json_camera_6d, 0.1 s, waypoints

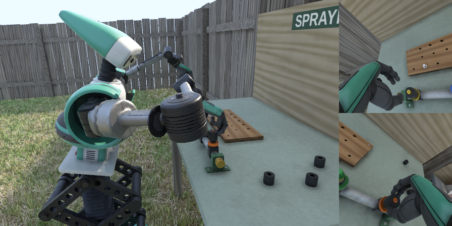R 170 73 897, 7 96 27, 100 -7 -3, 28, tips 14 24 124, 24 67 125, 6 67 126, -10 43 56, -22 42 51. L 101 -172 1400, 5 95 30, -87 19 -45, 30, tips 15 -24 124, 24 -69 126, 6 -69 126, -10 -40 66, -22 -39 60. Base. Camera 485, -5 -95 -31
{"right": {"position": [0.170, 0.073, 0.897], "rotation": [0.010, -0.272, 0.962, 0.997, -0.066, -0.029], "gripper": 0.028, "thumb": [0.014, 0.024, 0.124], "index": [0.024, 0.067, 0.125], "middle": [0.006, 0.067, 0.126], "ring": [-0.010, 0.043, 0.056], "little": [-0.022, 0.042, 0.051]}, "left": {"position": [0.101, -0.172, 1.400], "rotation": [0.485, 0.242, -0.840, -0.873, 0.185, -0.451], "gripper": 0.030, "thumb": [0.015, -0.024, 0.124], "index": [0.024, -0.069, 0.126], "middle": [0.006, -0.069, 0.126], "ring": [-0.010, -0.040, 0.066], "little": [-0.022, -0.039, 0.060]}, "base": [0.000, 0.000, 0.000]}

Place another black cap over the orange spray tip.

{"right": {"position": [0.170, 0.079, 0.899], "rotation": [0.010, -0.273, 0.962, 0.997, -0.067, -0.029], "gripper": 0.013, "thumb": [0.014, 0.034, 0.123], "index": [0.023, 0.063, 0.124], "middle": [0.006, 0.061, 0.124], "ring": [-0.011, 0.042, 0.056], "little": [-0.021, 0.041, 0.052]}, "left": {"position": [0.101, -0.172, 1.400], "rotation": [0.492, 0.240, -0.837, -0.869, 0.189, -0.457], "gripper": 0.029, "thumb": [0.015, -0.025, 0.124], "index": [0.024, -0.069, 0.126], "middle": [0.006, -0.069, 0.126], "ring": [-0.010, -0.041, 0.065], "little": [-0.021, -0.039, 0.060]}, "base": [0.000, -0.001, 0.000]}
